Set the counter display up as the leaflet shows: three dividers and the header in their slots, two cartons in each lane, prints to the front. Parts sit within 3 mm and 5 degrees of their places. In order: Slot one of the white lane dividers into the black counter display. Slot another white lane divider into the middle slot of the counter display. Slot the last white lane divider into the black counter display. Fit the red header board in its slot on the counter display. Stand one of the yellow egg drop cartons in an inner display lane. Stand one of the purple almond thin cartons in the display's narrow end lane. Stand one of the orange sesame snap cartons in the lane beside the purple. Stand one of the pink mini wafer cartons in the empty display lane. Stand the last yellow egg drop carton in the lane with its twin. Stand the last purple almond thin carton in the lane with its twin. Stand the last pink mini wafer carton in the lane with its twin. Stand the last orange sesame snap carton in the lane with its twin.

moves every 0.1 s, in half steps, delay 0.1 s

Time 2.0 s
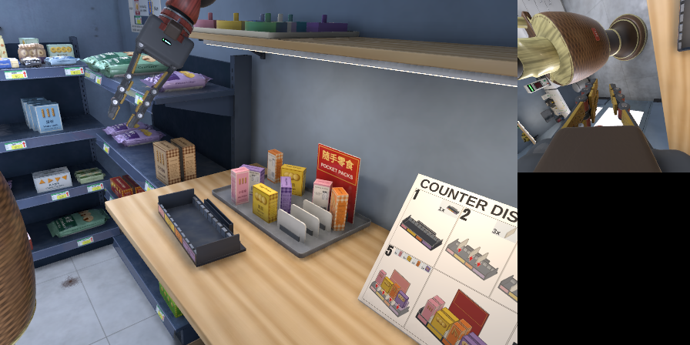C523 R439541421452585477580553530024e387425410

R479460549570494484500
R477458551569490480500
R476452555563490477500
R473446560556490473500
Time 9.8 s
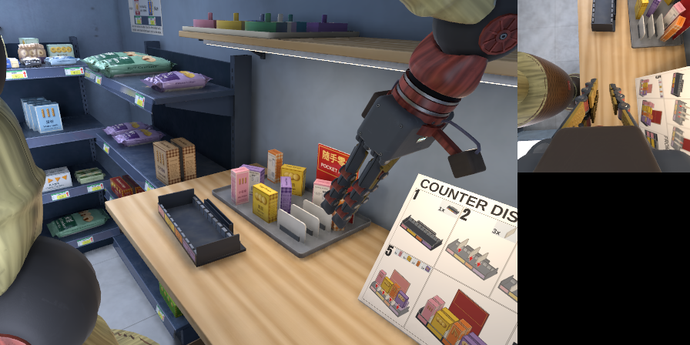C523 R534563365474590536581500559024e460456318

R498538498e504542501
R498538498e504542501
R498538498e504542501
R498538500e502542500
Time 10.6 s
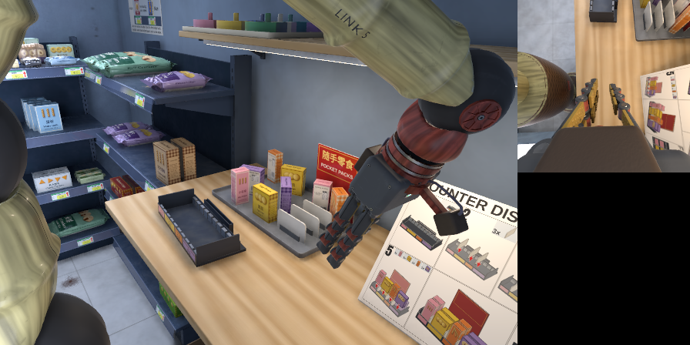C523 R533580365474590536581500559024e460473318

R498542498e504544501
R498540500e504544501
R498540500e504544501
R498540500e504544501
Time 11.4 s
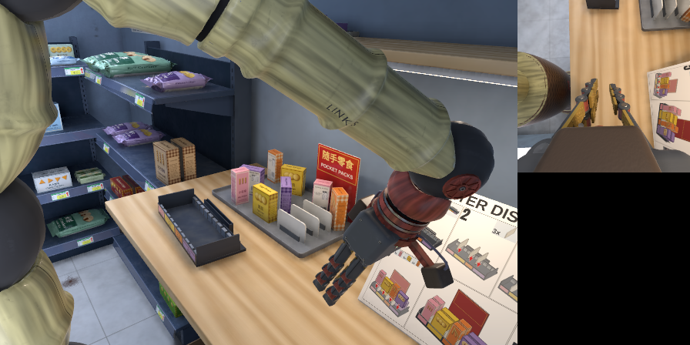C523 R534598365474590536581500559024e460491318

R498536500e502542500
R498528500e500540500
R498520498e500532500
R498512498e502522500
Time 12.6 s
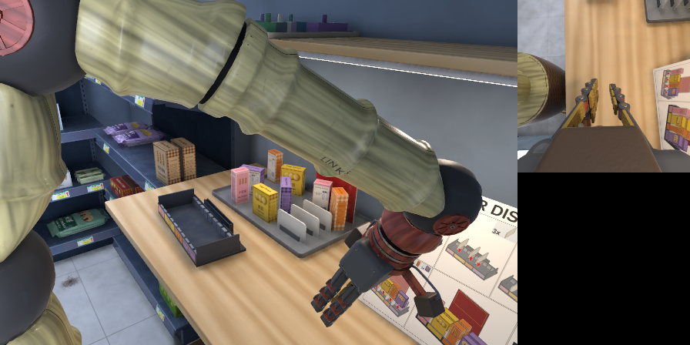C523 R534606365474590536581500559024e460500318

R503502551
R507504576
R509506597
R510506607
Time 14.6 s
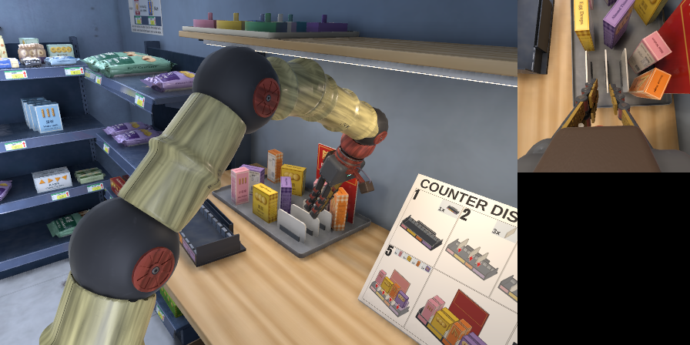C523 R543615467474590535581501559024e494523367

R503498517
R501496504
hold
hold
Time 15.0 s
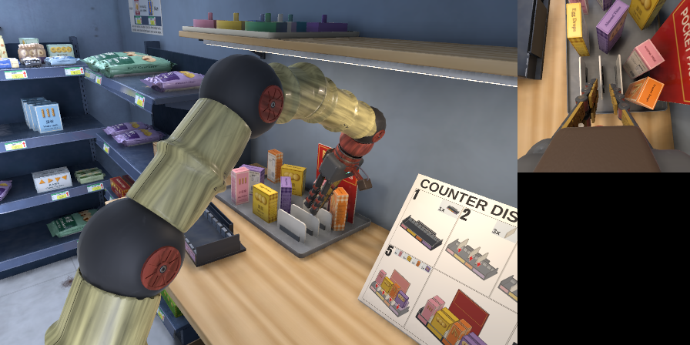C523 R544615470474590536581500559024e495524368

hold
hold
R501496496
R503494494
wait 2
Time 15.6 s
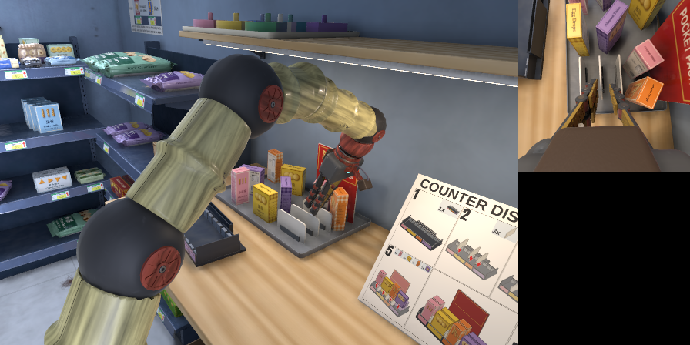C523 R544615470474590536581500559024e495524368

hold
R489504502500498502500
R480514509502496502500
R475528516502496502500
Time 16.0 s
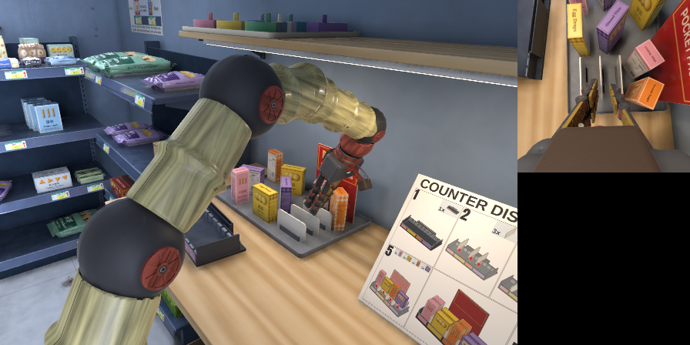C523 R542617471473589536580501560024e495524369

R475536518
R477544516500498500500
R481544517
R488532512
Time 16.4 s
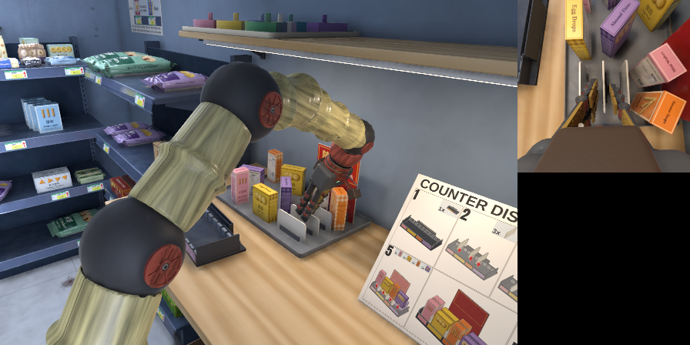C523 R538624474472589535579501561024e495526372

R493518507
R496506501
hold
hold
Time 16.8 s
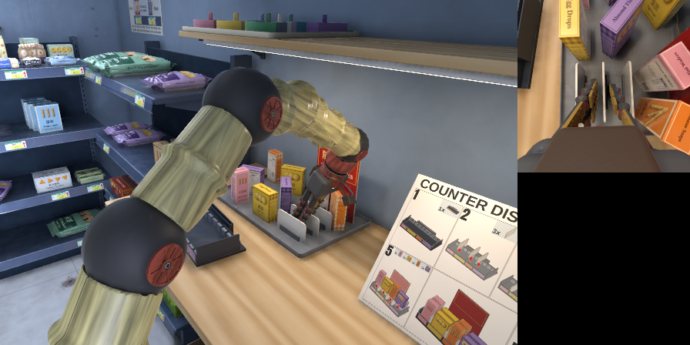C523 R537629476472589535579501561024e495528374

R500498498500500500476
hold
hold
hold
hold
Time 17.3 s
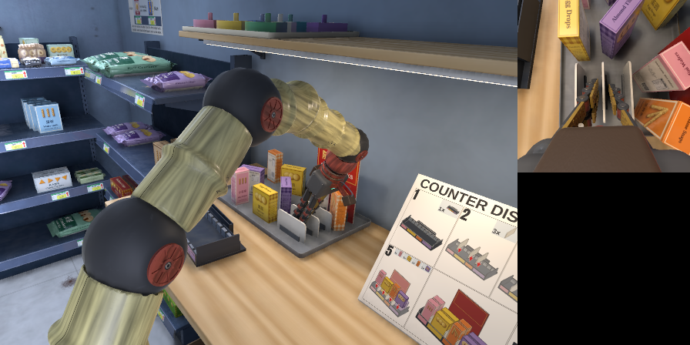C523 R537629476472589535579501561014e495529374

R499496496
hold
hold
hold
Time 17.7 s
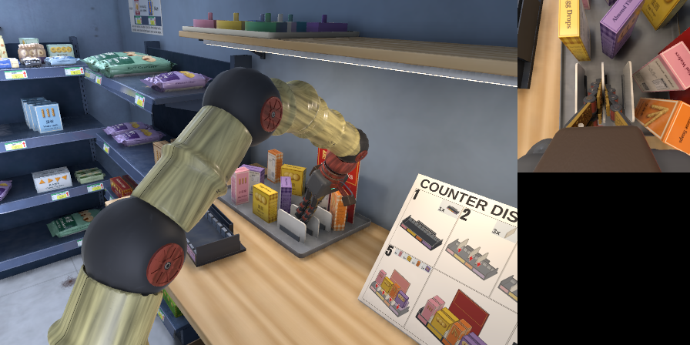C523 R537629476472589535579501561003e495528374

hold
R498482498
R498468498
R495446495
R490434490
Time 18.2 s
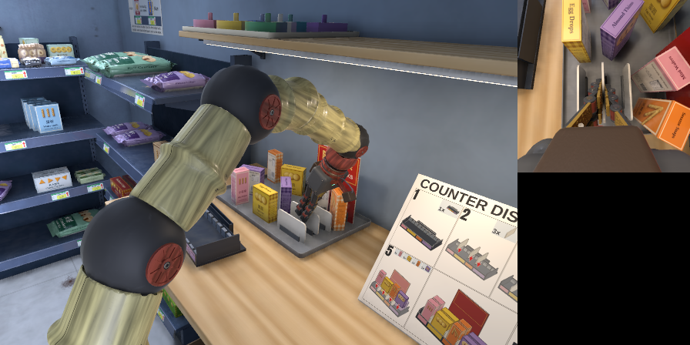C523 R536625476472589535579501561003e494528373

R472426477500502500500
R450430463498506502500
R433440456496516499500
R428452459496528499500
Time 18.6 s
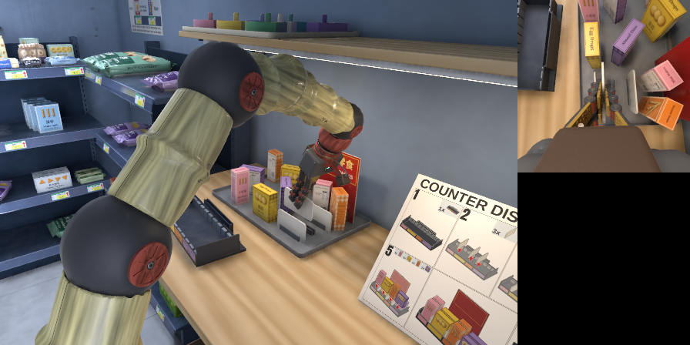C523 R529612471473589536581501558003e488520367

R432468470498536500500
R440480481498538502500
R447488491498538502500
R448488495498538500500
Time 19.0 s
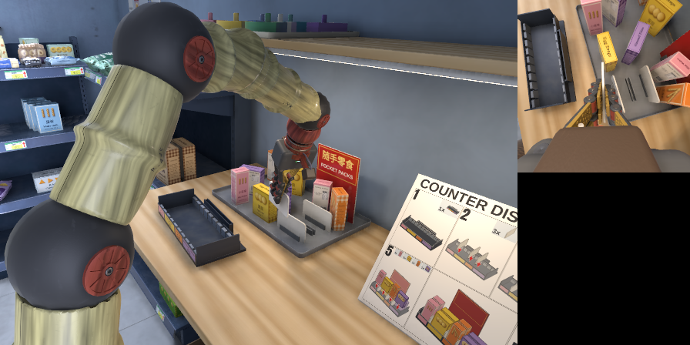C523 R516606466483590540593501536003e475510355

R446488497500538498500
R443490500502540498500
R444494504502540500500
R446494509500538500500
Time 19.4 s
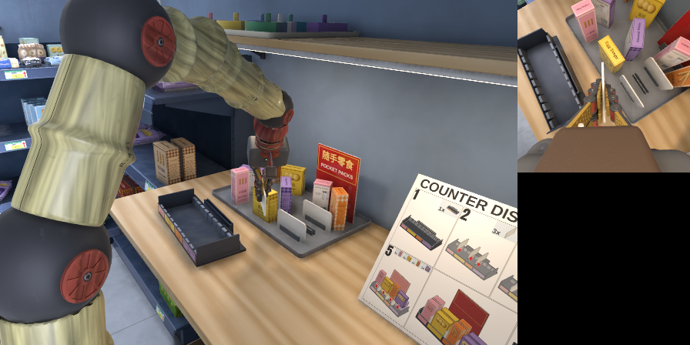C523 R503605467498590544600500505003e463505348

R445496511500538500500
R445496511500538500500
R445496513502538500500
R447498513502538500500
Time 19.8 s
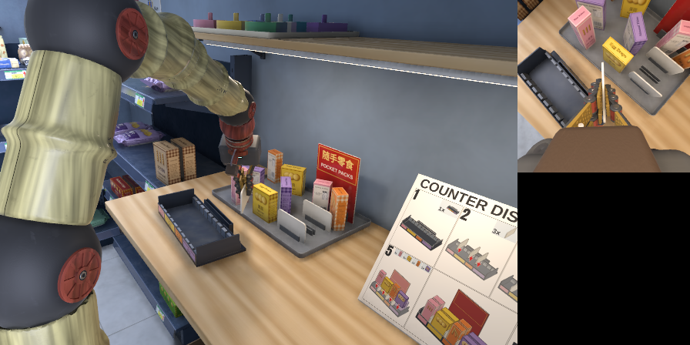C523 R494605469509590543598499482003e459504346

R447500515502536500500
R446500517502536500500
R446500519502538500500
R444502519502540500500
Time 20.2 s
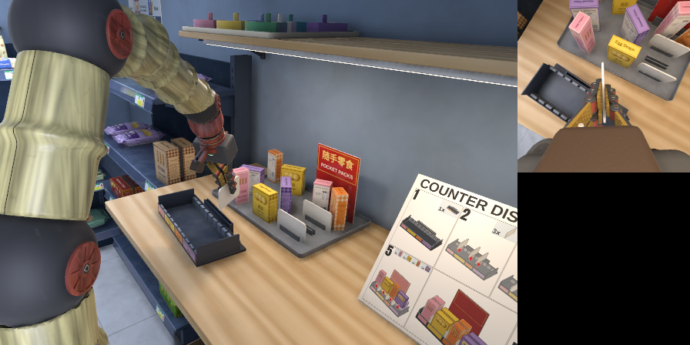C523 R483606473520589540590499457003e454504348

R444504519502540500500
R444506521502540500500
R441508524502540500500
R434514527500538500500
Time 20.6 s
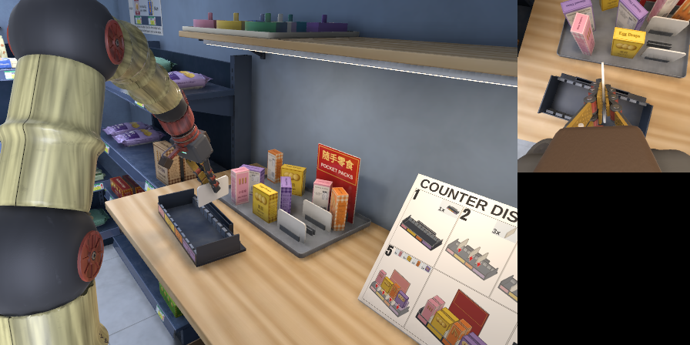C523 R469608479532589533572500430003e448508358

R425520533500536502500
R420528541502532502500
R426532540502522500500
R437532534500512500500
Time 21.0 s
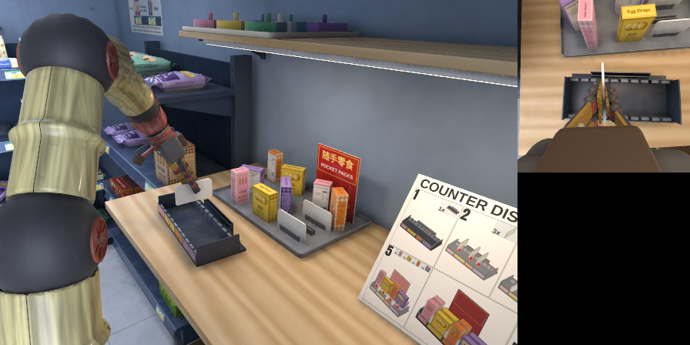C523 R454614487539589525554500416003e440515372

R457524523
R475514516502500502500
R491506506
R496498499
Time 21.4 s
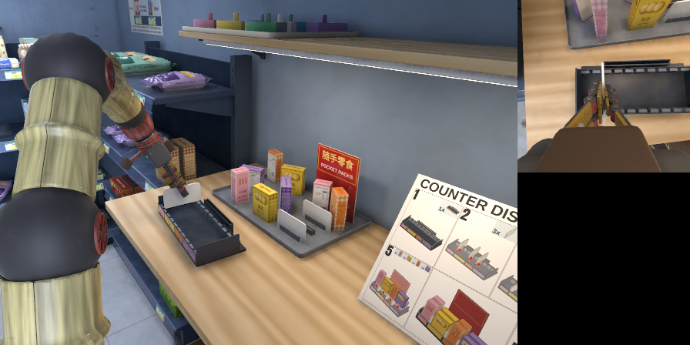C523 R448618492539589524553500415003e438519377

hold
hold
R502502500500502500500
R503508505
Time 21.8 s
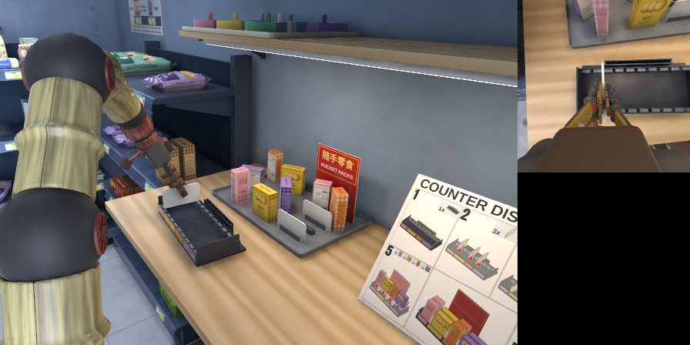C523 R447618491538589524553500415003e437519377

R501512504500502498500
R500512502
R500512498
R501514496502500500500
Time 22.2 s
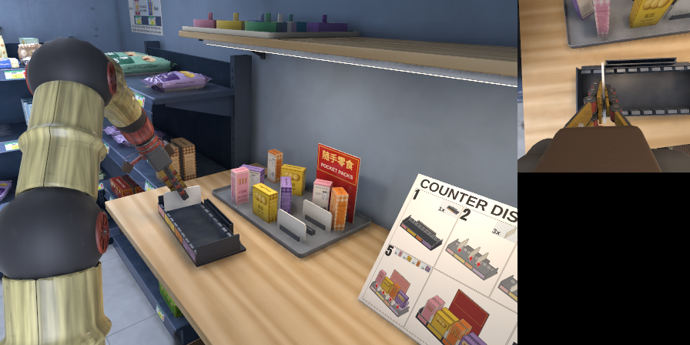C523 R448621493540589524552500415003e437520379

R501520496
R501524496
R500522498
R500514498
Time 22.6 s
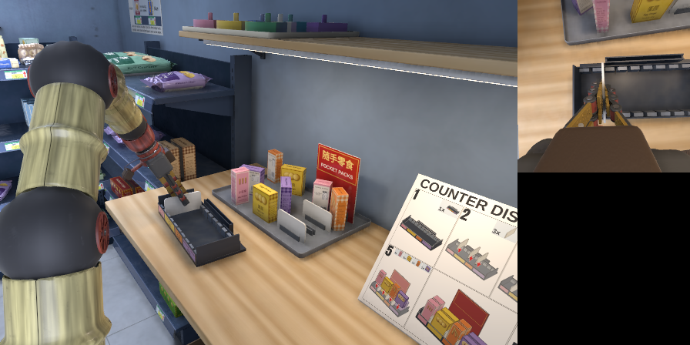C523 R448627493539589524552500415003e437522381

R499504496
hold
hold
R500498498
R500498498500500500511
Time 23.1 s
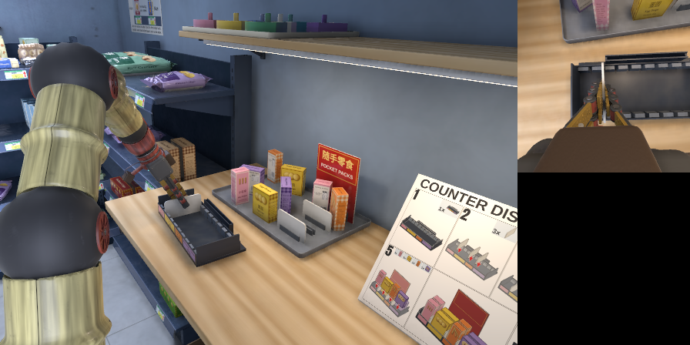C523 R448628493539589524552500415003e437522381

hold
hold
hold
hold
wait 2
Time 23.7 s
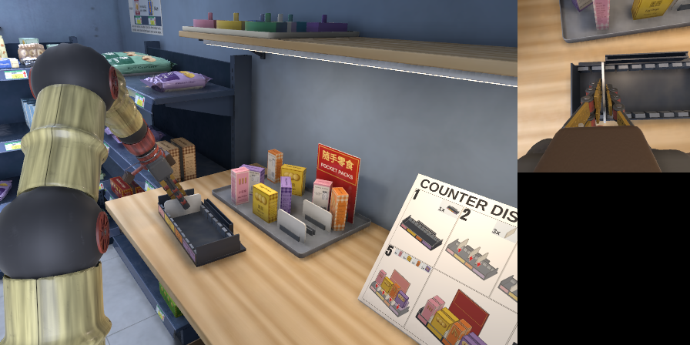C523 R448628493539589524552500415014e437522381

hold
R499494496
R493482493
R488466490
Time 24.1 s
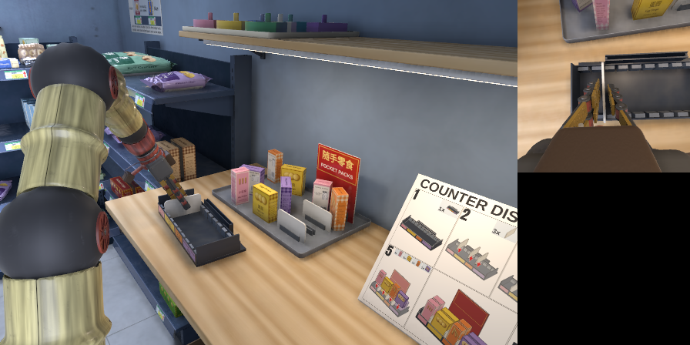C523 R447627492539589524552500415017e437522381

R476442484
R472428477
R480428474
R501438474500498500500
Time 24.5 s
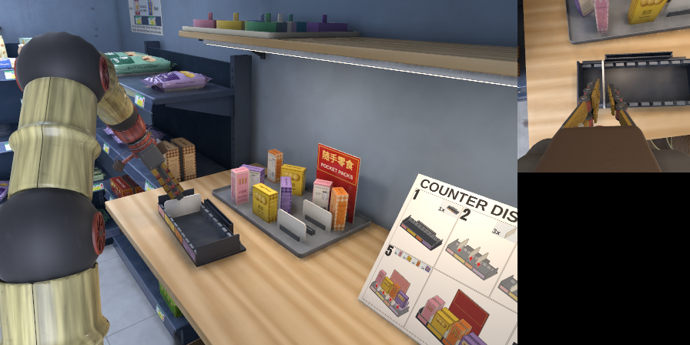C523 R443615489539589525552501415017e436517374

R531454473498490500500
R558464472496478499500
R581476468492460497500
R589484469492446497507
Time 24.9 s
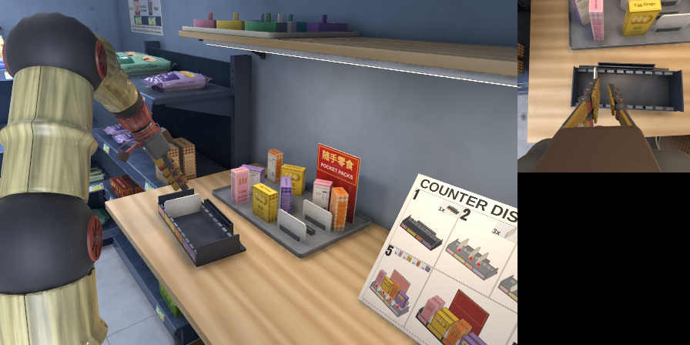C523 R453608483536589528565498424017e441511365

R584490472494440497500
R578494475496442499500
R569498480498446500500
R564498483500452502500
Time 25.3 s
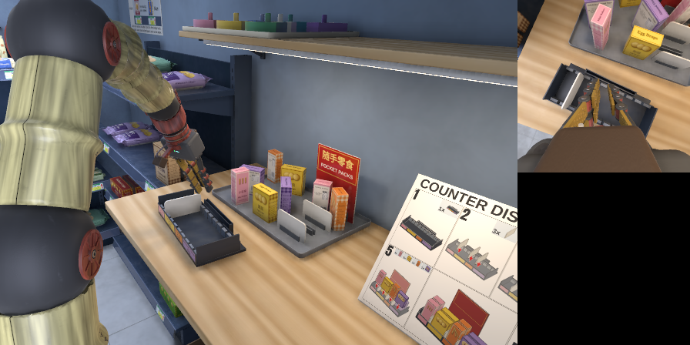C523 R469607478523590537590495456019e450507354

R558500484500458502500
R554498483499460504500
R550500482501462504500
R551500485501464504500
